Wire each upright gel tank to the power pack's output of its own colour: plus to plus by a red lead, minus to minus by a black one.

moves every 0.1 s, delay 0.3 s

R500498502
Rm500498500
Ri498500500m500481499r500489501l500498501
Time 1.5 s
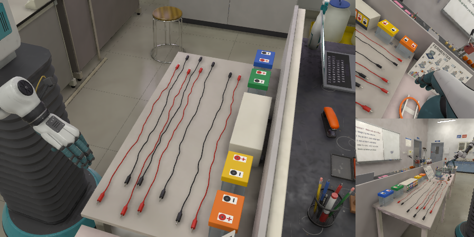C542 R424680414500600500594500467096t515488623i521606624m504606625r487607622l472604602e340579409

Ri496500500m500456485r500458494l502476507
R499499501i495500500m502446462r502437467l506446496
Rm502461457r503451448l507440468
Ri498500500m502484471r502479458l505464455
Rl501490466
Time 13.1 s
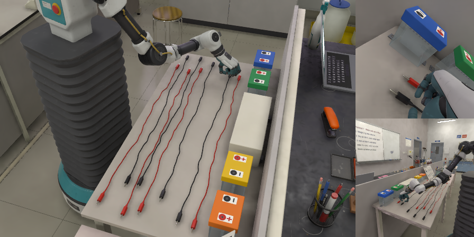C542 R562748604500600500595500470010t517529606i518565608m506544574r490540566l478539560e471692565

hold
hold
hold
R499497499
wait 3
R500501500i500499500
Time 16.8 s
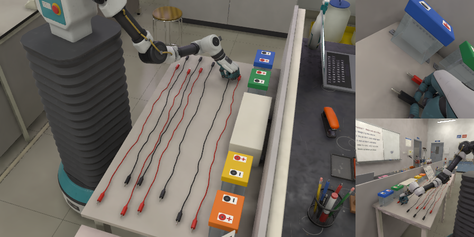C542 R563753604501600500595499469000t517537605i519555606m506544568r490540561l479539555e472692568

R496475487499503500500
R495472478498506500500
R493473468497510501500i501495498m500501499r499501499l500501499
R492476460496514501500
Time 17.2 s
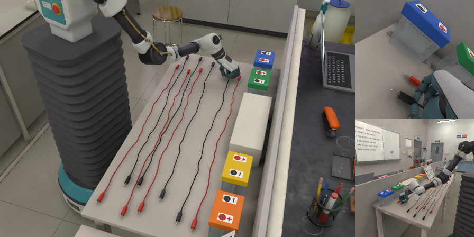C542 R563750602501600500595499469000t518537606i519554607m506544565r490540558l479539552e472692566

R490481455495517501500
R489484452494519500500t501505498r500502499l500501500
R487487452494519500500
R486488451494519500500
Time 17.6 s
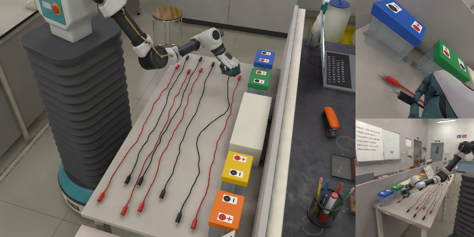C542 R561741591500600496590499457000t517537606i519554607m506544563r490541556l478541551e473691555

R484490451494519500500
R484491450494520500500
R482494449494520500500
R482496449494519499500
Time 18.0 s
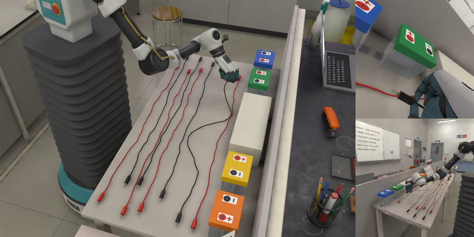C542 R557735571498599489576494436000t517537606i519554607m506545563r490543556l478542551e474687542

R480499448493519499500
R480501447493520499500
R480504447494520499500
R480506447495519499500
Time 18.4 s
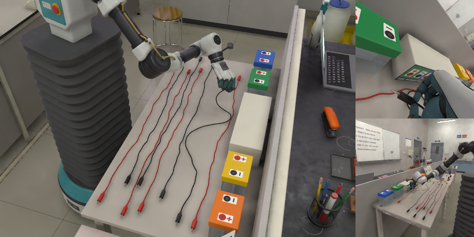C542 R550734551495598482557488419000t517537606i519554607m506545563r490543556l478542551e476679528

R480507446496519498500
R479507447496520498500
R480507449497520497500
R480507451497520497500
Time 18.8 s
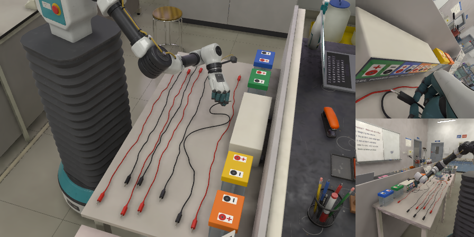C542 R543736529492597476533480408000t517537606i519554607m506545563r490543556l478542551e477668516

R481505453497520496500
R481504456498520495500
R483502458498519494500
R485501461498518494500
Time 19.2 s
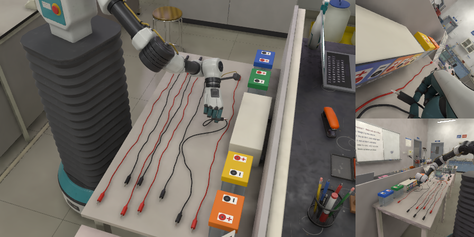C542 R535739508489596475507476403000t517537606i519554607m506545563r490543556l478542551e480656508

R490499465498516494500
R495498470499514494500
R501497478499510495500
R505497485499507497500
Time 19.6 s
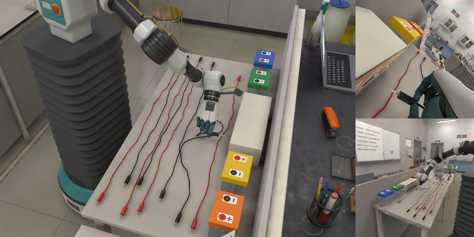C542 R529742491490596475479474406000t517537606i519554607m506545563r490543556l478542551e482647506

R507497491
R507497496
R504497499
hold
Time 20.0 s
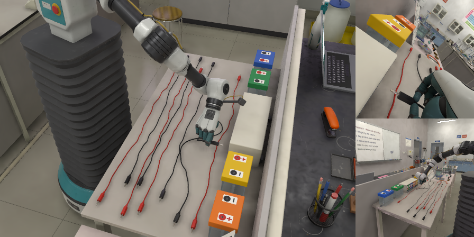C542 R529742481493597476463475411000t517537606i519554607m506545563r490543556l478542551e482646506

hold
hold
hold
hold
